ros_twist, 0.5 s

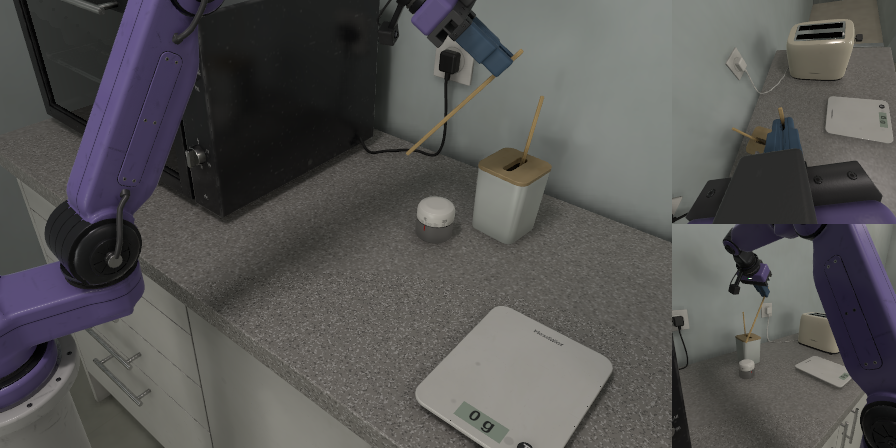R 617 -246 327, 32 -73 -61, -93 -35 -6, 4. Camera -85 -583 596, 61 54 -58, 66 -75 1

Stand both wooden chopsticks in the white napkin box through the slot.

twist: {linear: {x: 0.109, y: 0.011, z: 0.064}, angular: {x: -0.67, y: -0.27, z: 0.05}}
gripper: {position: 0.000}
